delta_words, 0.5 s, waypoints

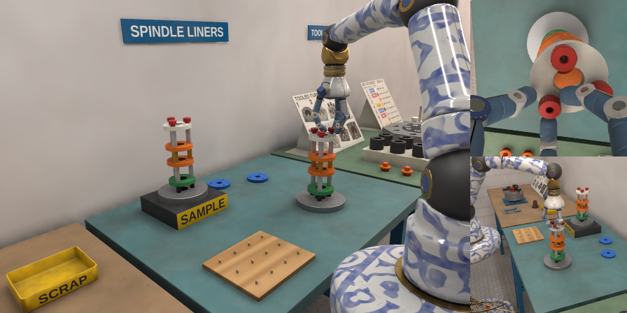R 277 230 1006, 0 100 0, -42 0 91, 28, tips 0 -22 147, 19 11 146, -19 11 146. Base. Camera 1289, -1 29 96, 100 4 0

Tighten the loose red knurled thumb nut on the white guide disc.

R away 1 ccw 63 close 1t500500500i500500500m500500500
